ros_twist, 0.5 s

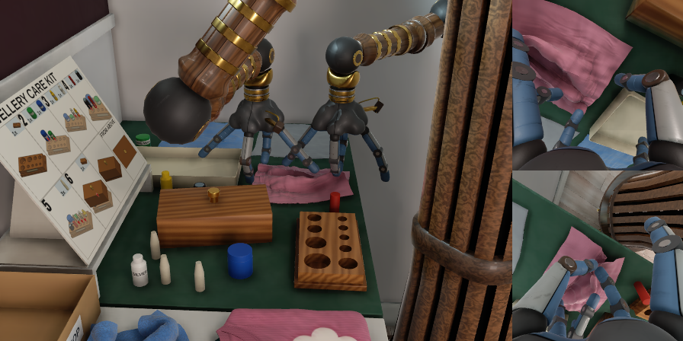R 316 39 49, 0 0 -100, -61 79 0, 0, tips 0 -13 178, 115 0 177, 0 6 176, -129 0 171. L 445 188 46, 0 0 -100, -61 79 0, 93, tips 0 55 179, 145 0 159, 0 -57 179, -146 0 158. Base. Camera -606 882 652, 75 -49 -44, -55 -83 -1

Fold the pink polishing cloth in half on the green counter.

right_twist: {linear: {x: -0.001, y: -0.001, z: 0.025}, angular: {x: 0.00, y: 0.00, z: 0.00}}
right_gripper: {position: 0.000}
right_thumb: {thumb_x: 0.000, thumb_y: 0.000, thumb_z: 0.000}
right_index: {index_x: 0.000, index_y: 0.000, index_z: 0.000}
right_middle: {middle_x: 0.000, middle_y: 0.000, middle_z: 0.000}
right_ring: {ring_x: 0.000, ring_y: 0.000, ring_z: 0.000}
left_twist: {linear: {x: -0.001, y: 0.000, z: 0.027}, angular: {x: 0.00, y: 0.00, z: 0.00}}
left_gripper: {position: 0.092}
left_thumb: {thumb_x: 0.000, thumb_y: 0.000, thumb_z: 0.000}
left_index: {index_x: 0.000, index_y: 0.000, index_z: 0.000}
left_middle: {middle_x: 0.000, middle_y: 0.000, middle_z: 0.000}
left_ring: {ring_x: 0.000, ring_y: 0.000, ring_z: 0.000}
cmd_vel: {linear: {x: 0.000, y: 0.000}, angular: {z: 0.000}}
